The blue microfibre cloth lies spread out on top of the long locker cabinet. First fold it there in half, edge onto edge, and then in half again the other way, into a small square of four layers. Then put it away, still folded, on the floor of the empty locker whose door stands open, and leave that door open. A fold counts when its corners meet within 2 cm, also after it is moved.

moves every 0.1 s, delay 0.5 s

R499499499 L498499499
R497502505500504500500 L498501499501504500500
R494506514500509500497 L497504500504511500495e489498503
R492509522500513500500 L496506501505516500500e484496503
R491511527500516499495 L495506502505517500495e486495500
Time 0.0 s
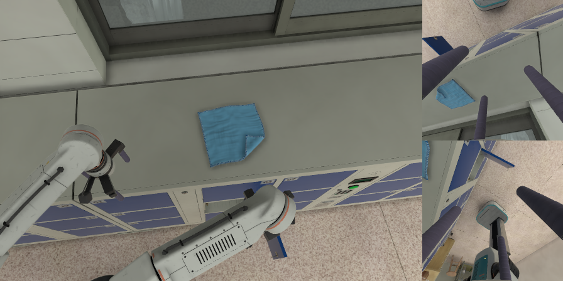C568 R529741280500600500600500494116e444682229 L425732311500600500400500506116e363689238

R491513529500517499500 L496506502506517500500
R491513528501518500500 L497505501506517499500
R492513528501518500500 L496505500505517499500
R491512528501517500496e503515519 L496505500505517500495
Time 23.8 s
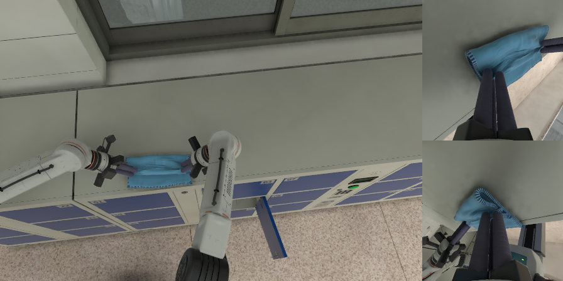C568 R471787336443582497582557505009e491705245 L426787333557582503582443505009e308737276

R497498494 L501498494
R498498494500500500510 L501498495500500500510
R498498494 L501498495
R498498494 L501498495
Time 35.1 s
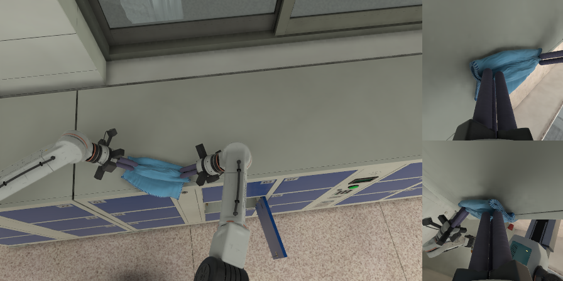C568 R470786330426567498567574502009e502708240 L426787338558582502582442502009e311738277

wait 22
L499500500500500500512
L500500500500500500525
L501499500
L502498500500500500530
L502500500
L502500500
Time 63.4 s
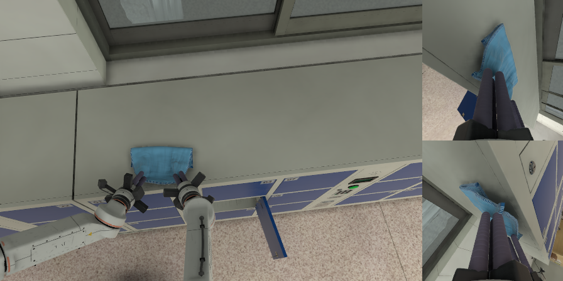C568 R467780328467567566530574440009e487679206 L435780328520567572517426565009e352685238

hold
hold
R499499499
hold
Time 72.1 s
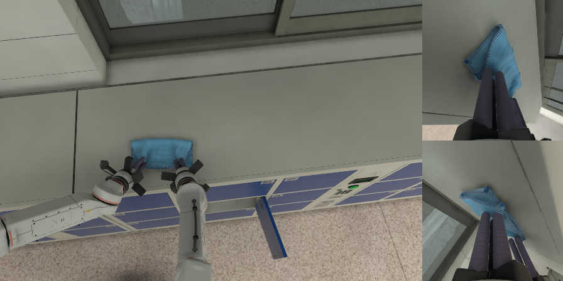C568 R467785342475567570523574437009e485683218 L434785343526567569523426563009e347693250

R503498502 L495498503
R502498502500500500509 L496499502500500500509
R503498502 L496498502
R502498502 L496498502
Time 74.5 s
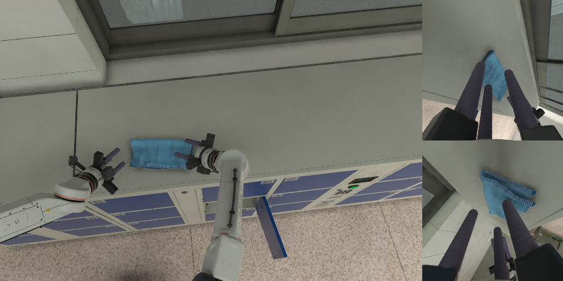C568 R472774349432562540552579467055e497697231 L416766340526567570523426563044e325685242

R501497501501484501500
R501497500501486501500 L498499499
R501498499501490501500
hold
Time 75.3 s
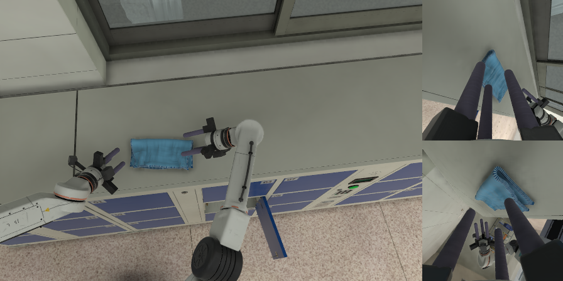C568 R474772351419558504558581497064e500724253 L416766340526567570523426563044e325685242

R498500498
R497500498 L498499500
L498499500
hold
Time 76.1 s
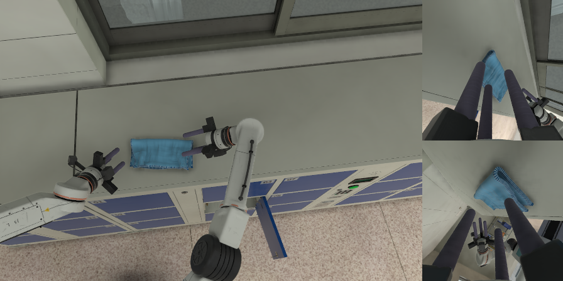C568 R474772351418558502558582499064e499727255 L416766340526567570523426563044e325685242

R489520497500501500500 L464494464494507504500e450506491
R493518498 L461494461493508504500
R497514499500500500490 L461495462492508505500
R499508499 L462495461492508505500
R500506498500500499478 L463495461493508505500
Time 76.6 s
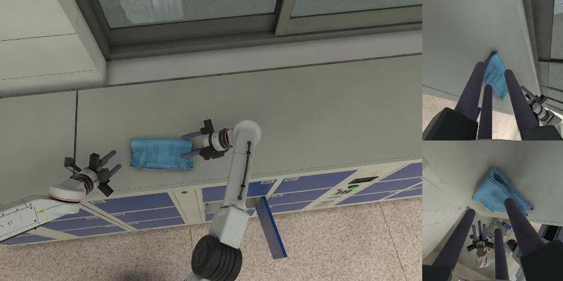C568 R472777351418557502557582499064e500725254 L412766337526569568526428564044e320685240

R501506498 L462496462493508505500e456520483
R501504499500500500488 L461495462492507505500e458523483
R501505499 L461495461492507505500
R501504498500500499488 L462495461492508505500
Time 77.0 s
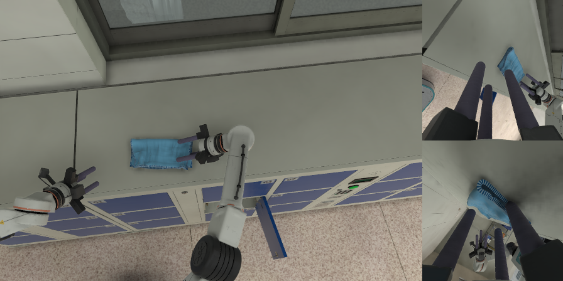C568 R468784350418557503557582498064e500726254 L396763321529576558538435566044e297688233

R502505498500500499500 L463494462492508505500
R502504499500500500491 L463494462493507505500e468532488
R503505498500500500491 L463495462493507506500e468541496
R502505499500500499494 L462496464492508506500e472543498
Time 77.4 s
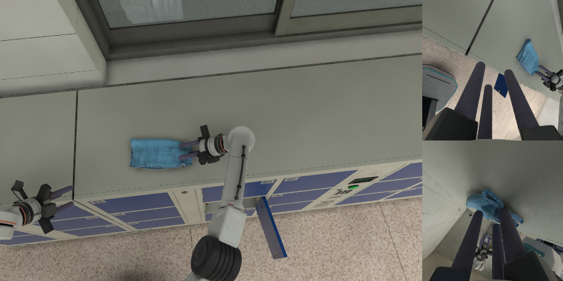C568 R469786350418557503557582498030e500727255 L379761304530583546550445567044e276696224

R502505499499500499494 L469496470493506505500e480534498
R502505498499500499494 L478496478495504503500e488522498
R501504498 L489498488497502502500e495510499
R500502498 L497499495498501502500e500501502
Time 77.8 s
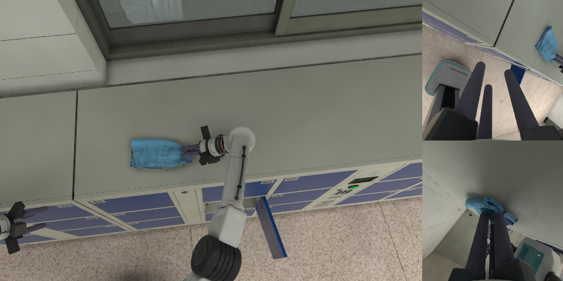C568 R469787350418557503557582499012e500728255 L363759287529589534561455565044e260708214

R499498498499500493500e489490502 L500499499
R496493499499500487500
R494488498500499483500
R494485498500499483500
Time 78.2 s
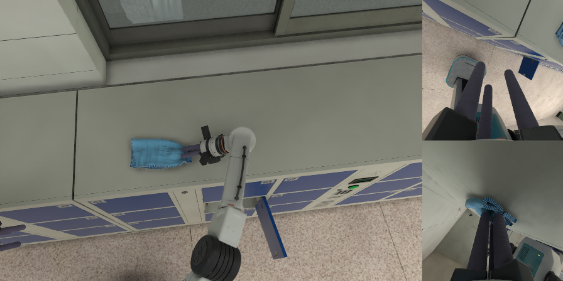C568 R470787350418557503557582498011e500729255 L349757274527593524569464562044e250725212

R495485498500500484500
R496487498500500485500
R498491499500500490500
hold
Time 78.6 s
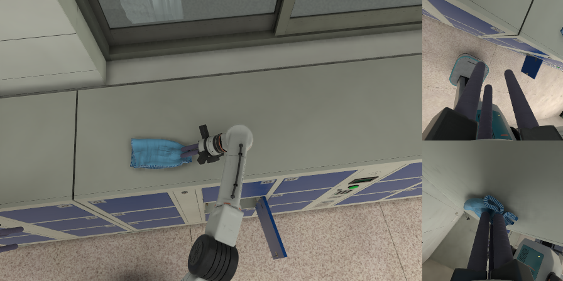C568 R469786350423564502564577497011e497723255 L349757273525594523570466562044e250725213

hold
hold
hold
hold
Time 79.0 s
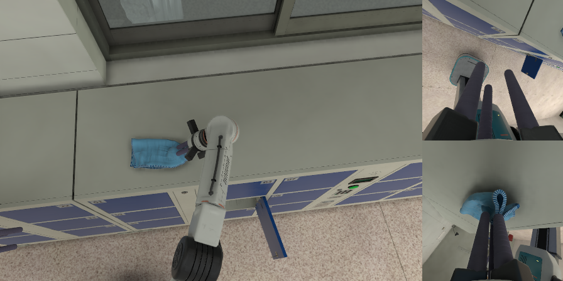C568 R467780350441581502581559498011e487712253 L348757273526594523570466562044e250725212

R500498498 L500499498
L501499497
hold
hold
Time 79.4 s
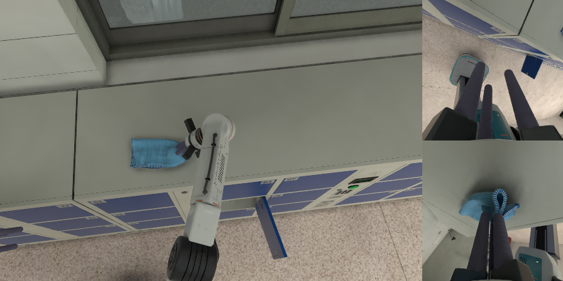C568 R467779350444583502583556498011e485711253 L348757273526594522570466562044e250725213

hold
hold
Re506506502
Re511508501
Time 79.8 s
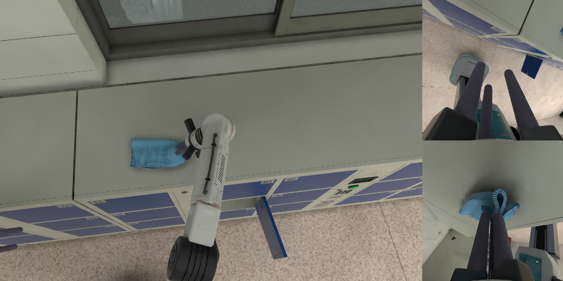C568 R467779350444583502583556498011e486711253 L348757273526594523570466562044e250725212

Re512509501
Re512510501
Re512510501
Re511510501
Re511511501
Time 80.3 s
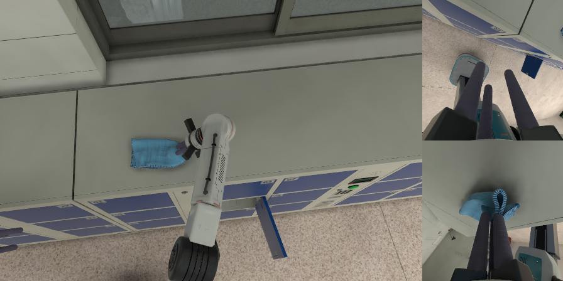C568 R467779350444583502583556498011e487711252 L348757273526594523570466562044e250725212

Re510511502
Re509511502
Re509512502
Re508512503
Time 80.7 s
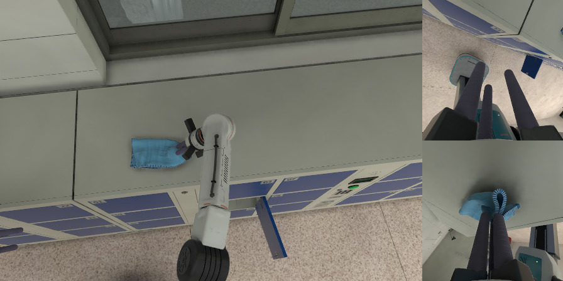C568 R467779350444583502583556498011e492714251 L349757273526594523570466562044e250725212

Re508512502
Re507513503
Re507513503
Re506513503
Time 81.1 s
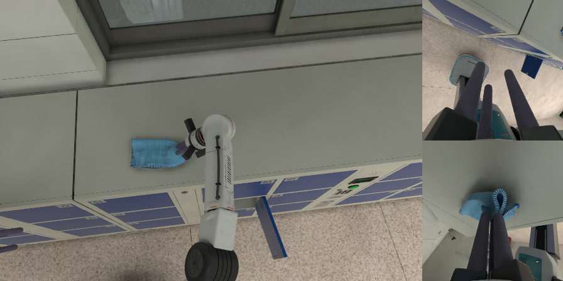C568 R467779350444583502583556498011e498718251 L349757273526594523570466562044e250725212

Re506513503
Re505513503
Re505513504
Re504514504
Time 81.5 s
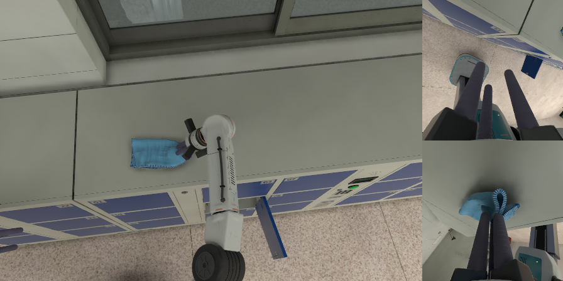C568 R467779350444583502583556498011e502722250 L349757273526594523570466562044e250725212

Re503513504
Re503513504
R497496498500500496500
R494494498499500489500
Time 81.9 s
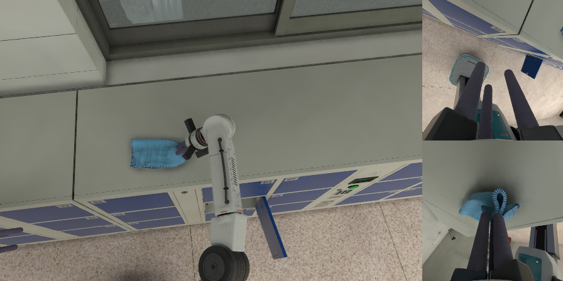C568 R467779350444583502583556498011e506727250 L349757273526594523570466562044e250725212

R490490498499500484500
R488489497500500482500
R489490497500500482500
R490491497500500483500
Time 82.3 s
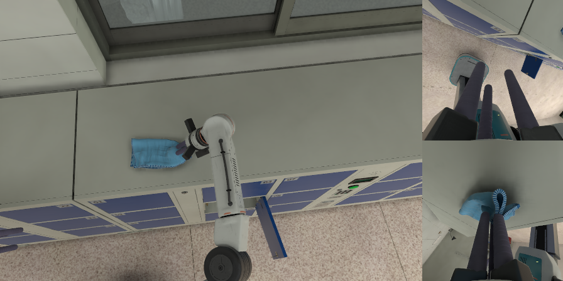C568 R467779350444583502583556498011e508732250 L349757273526594523570466562044e250725212

R490491498500500483500
R489492498500500482500
R488494498499500482500
R487494498499500482500
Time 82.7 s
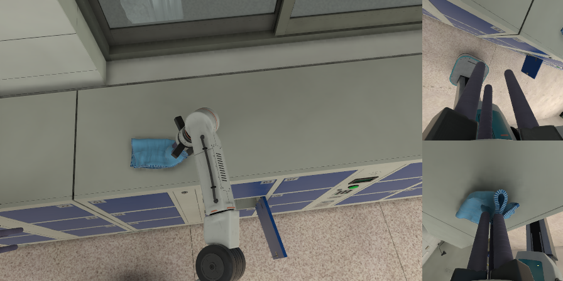C568 R463776350462593501592538497011e502724251 L348757273526594523570466562044e250725212

R486495498500500483500
R486496498500500483500e465495509
R486497498500500482500e464499510
R486498498499500482500
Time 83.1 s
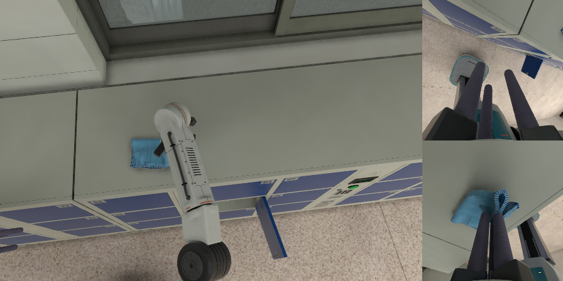C568 R458773349488599501599512497011e491715253 L349757273525594523570466562044e250725212

R485500498499500483500
R484503498500500483500
R484506498500500482500
R483508498499500483500
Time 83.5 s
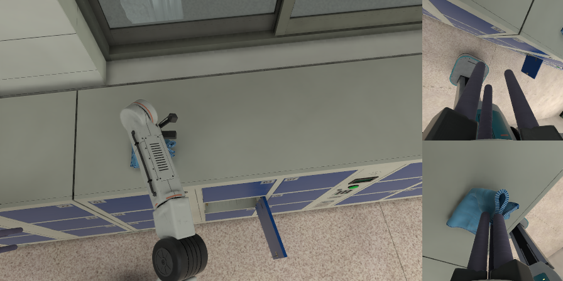C568 R452771349515599500599485497011e476710256 L348757273526594523570466562044e250725212

R482509498499500483500
R482508498500500482500e462521510
R483507498500500483500e466525509
R485507498500500485500
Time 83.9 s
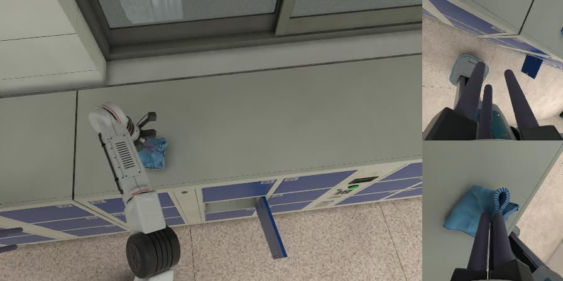C568 R445771349540592499591460497011e460710259 L348757273526594523570466562044e250725212

R490505498500499490500
hold
hold
hold
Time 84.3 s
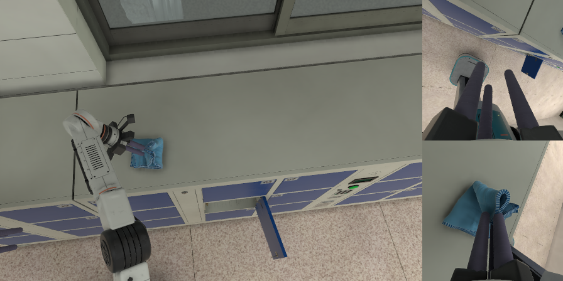C568 R437775348563577498577436498011e442715263 L348757273526594523570466562044e250724212

R501499499
hold
hold
R501499498500500494500
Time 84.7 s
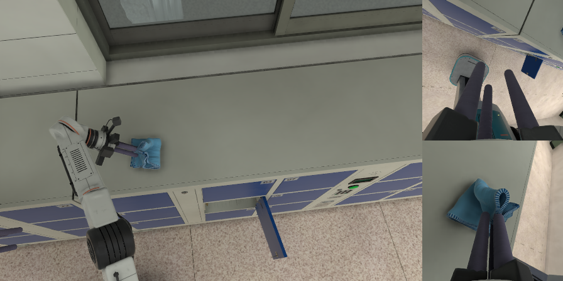C568 R432777348575567498567425498011e433721264 L348757273526594522570466562044e250724213

R502499498500500489500
R501500499500500488500
R501500499500500487500
R502500499500500487500
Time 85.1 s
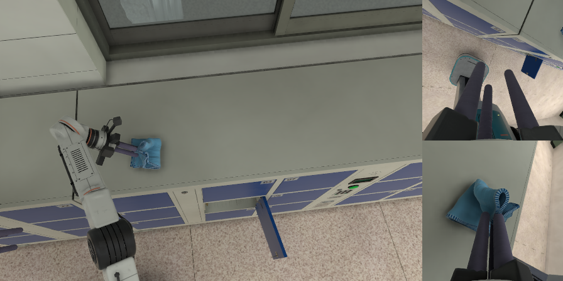C568 R432777349574567498567426498011e433721264 L348757273526594523570466562044e250725212

R501499499499500489511
R500498499500500494500
R499498498500500498523
R497496498
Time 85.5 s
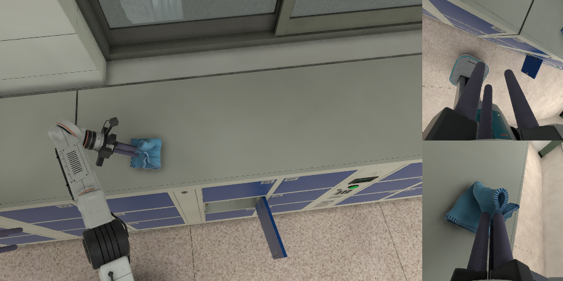C568 R432777348582557498557418498011e427725264 L348757273526594523570466562044e250724212

R494496498
R496497498e498510503
Re503509505
hold
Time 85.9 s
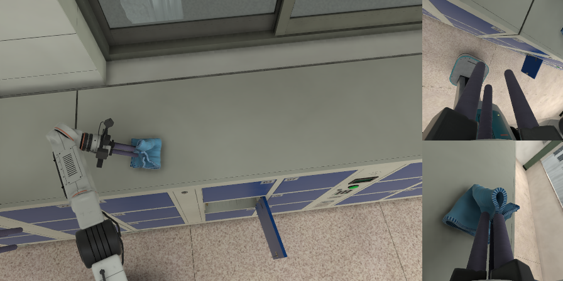C568 R432778349590544497544410499018e421731265 L348757273526594523570466562044e250724213

R502498499500500500503e503509504
R493495498e496513502
R485491498501500501505e486518502
R484489499501500506500
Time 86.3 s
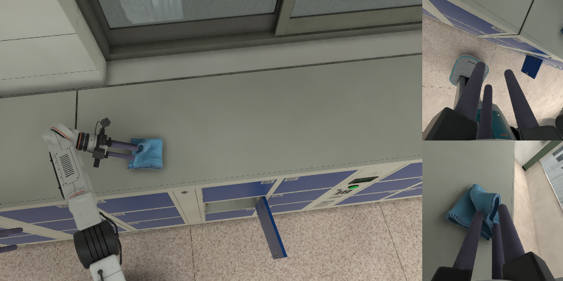C568 R429776349590544497544410499034e420733265 L348757273526594523570466562044e250724212

R491488500500500512504
R499489500500500515500
R504491500501500517504
R505492500501500517500
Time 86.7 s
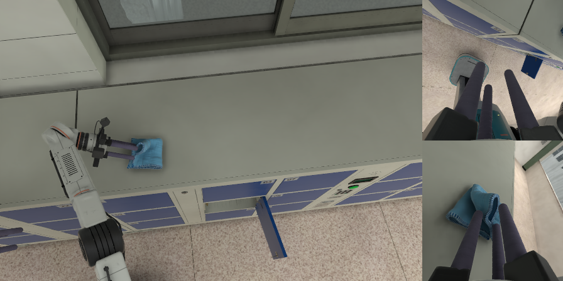C568 R428776349590544497544410499037e421735266 L348757273526594523570466562044e250724212

R504491500500500517505
R503491500500500517500
R503492500501500517504e525488501
R503491500501500518500
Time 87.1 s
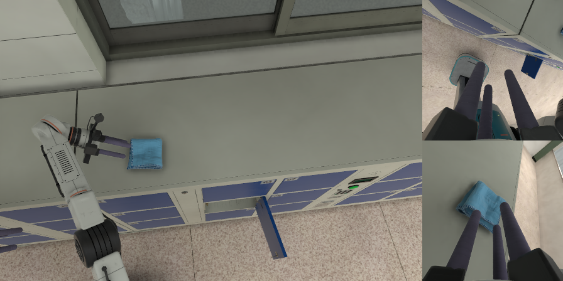C568 R423771350582557497557418499044e420734266 L348757273526594523570466562044e250724213

R504491500501500518503
R503491500501500517500
R502491499500500515500
R501493499500500510500
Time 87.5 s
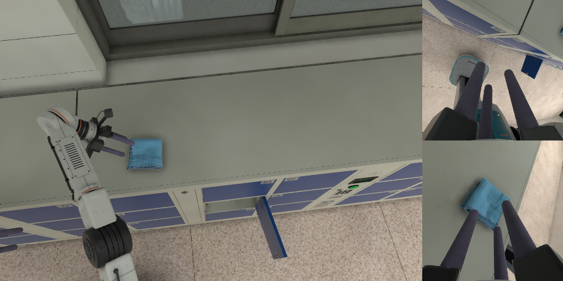C568 R424768351565576498576435498053e430725265 L348757273526594523570466562044e250724212

hold
hold
hold
hold
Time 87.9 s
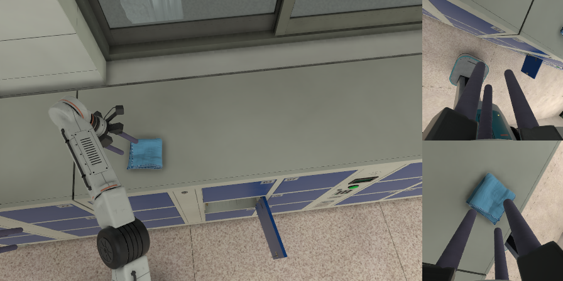C568 R425764351543590499590457497060e442718264 L348757273526594523570466562044e250724212

hold
R503500498
R504500498
R504500498
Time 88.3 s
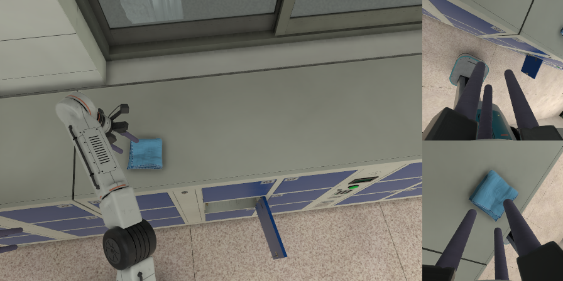C568 R425762352535594499594465497060e445717264 L348757273526594523570466562044e250725212

hold
hold
R500506492500500498500
R498513485500499495500
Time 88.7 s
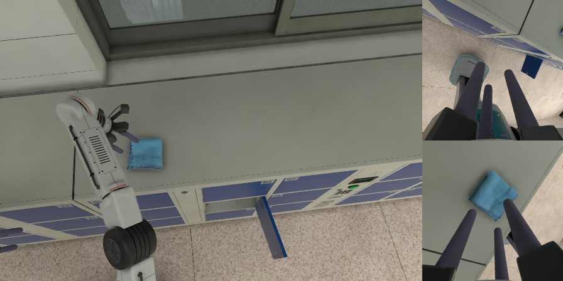C568 R425763352535594499594465497060e446717264 L348757273526594523570466562044e250724212

R497519478500498492500e509493496
R496523474500498490500e507493496
R495525472500498489500e502494496 L501499499
R495523473500498490500
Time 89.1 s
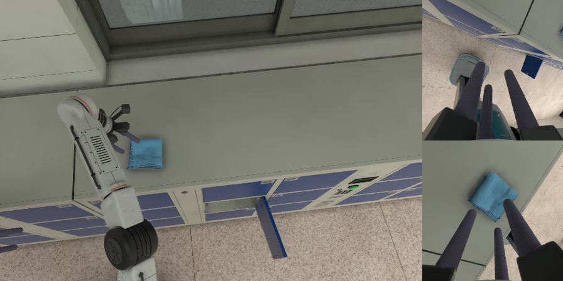C568 R426763351535594499594465497060e447717264 L348757273526594523570466562044e250725212

R496520478500498492500
R498514484500498494500
R499507491499499497500
hold
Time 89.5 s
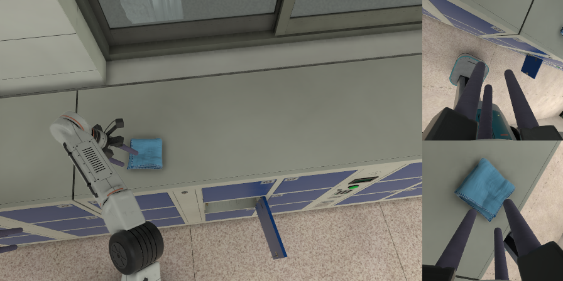C568 R424773342547588500588453500060e451712261 L348757273526594523570466562044e250725212

hold
hold
hold
hold
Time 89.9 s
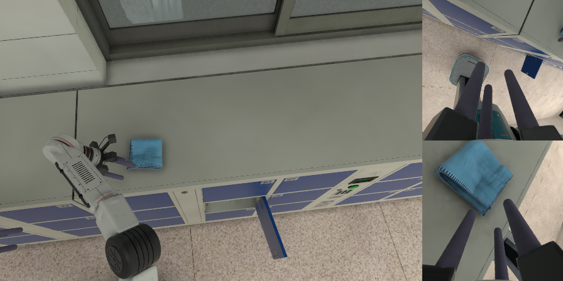C568 R422781333557582502582443502060e450709259 L348757273526594523570466562044e250725212

hold
R500499499
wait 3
R505502502
R508504505
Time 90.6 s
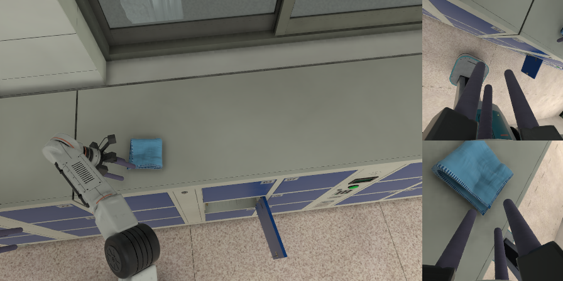C568 R422781333557582501582443503060e449710259 L348757273526594523570466562044e250724213

R510504505
R509501503
R509500501
R508499501e505505503
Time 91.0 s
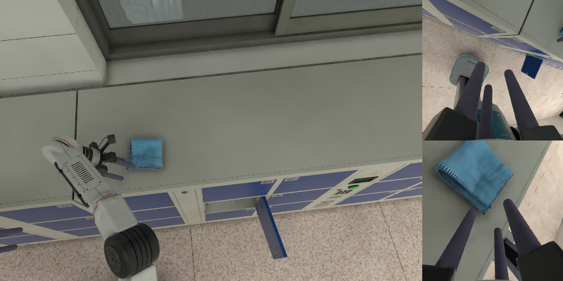C568 R422781334557582502582443503060e449710259 L348757273526594523570466562044e250725212

R508498501e505505503
R507499500
R499497497
R490495493
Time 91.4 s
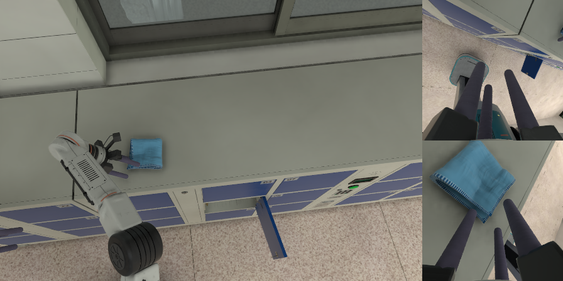C568 R425783336557582501582443503060e451711260 L348757273526594523570466562044e250724213

R486493491
R487494491
R493496494
hold
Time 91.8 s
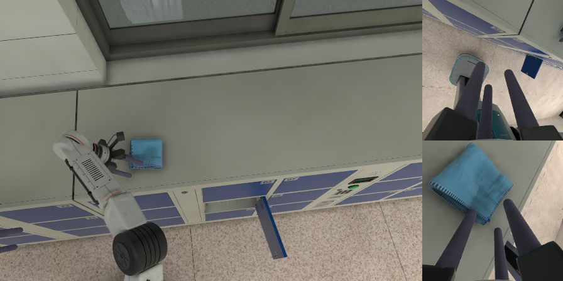C568 R428783337557582501582443503060e454712261 L348757273526594523570466562044e250725212

hold
hold
R504503501
R508506503
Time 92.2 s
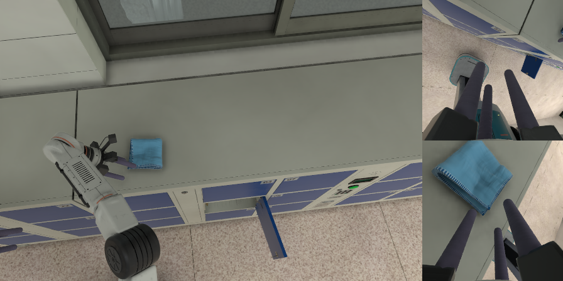C568 R422780333558582502582442503060e450709259 L348757273526594523570466562044e250725212

R511506504e506508506
R511503503e507507505
R510501502e506505503
R510499501e505503502
